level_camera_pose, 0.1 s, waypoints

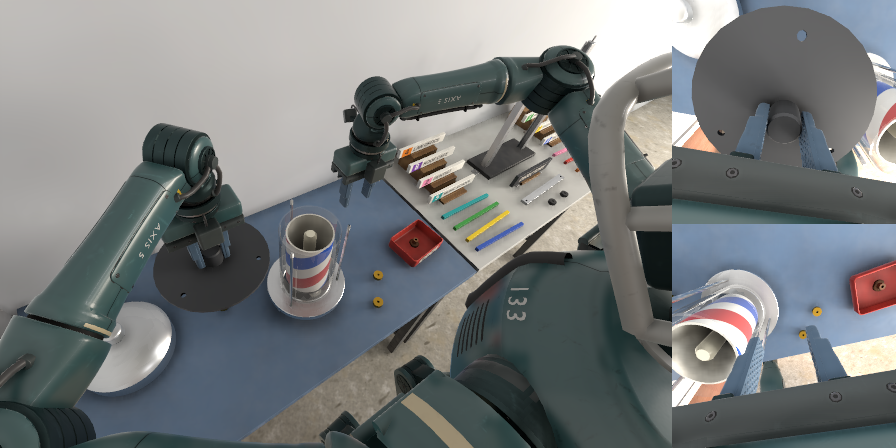R 94 478 470, 0 100 1, 83 0 55, 46. L -152 473 304, 0 100 0, 83 0 56, 31. Base. Camera 766, 9 77 63, 99 -11 0
R524620367500600501583500555046 L462618326500600500583500556031 B500500500

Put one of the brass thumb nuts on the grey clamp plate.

R544632364500600501583500556040 L473611344500600500582500557021
